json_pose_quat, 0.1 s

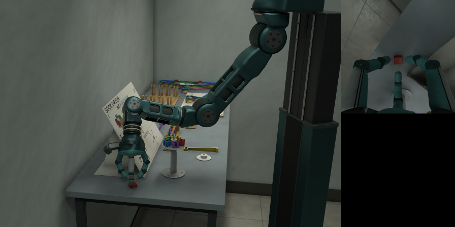R 571 13 882, 1 -1 -100, -23 -97 1, 42, tips 0 -29 152, 25 15 152, -25 15 152. Base. Camera 808 1289 1528, -27 -91 -30, -96 28 1
{"arm": {"position": [0.571, 0.013, 0.882], "rotation": [0.004, 0.993, -0.118, 0.003], "gripper": 0.042, "thumb": [0.000, -0.029, 0.152], "index": [0.025, 0.015, 0.152], "middle": [-0.025, 0.015, 0.152]}, "base": [0.000, 0.000, 0.000]}

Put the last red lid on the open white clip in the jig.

{"arm": {"position": [0.571, 0.012, 0.863], "rotation": [0.003, 0.993, -0.115, 0.002], "gripper": 0.034, "thumb": [0.000, -0.028, 0.152], "index": [0.024, 0.014, 0.152], "middle": [-0.024, 0.014, 0.152]}}
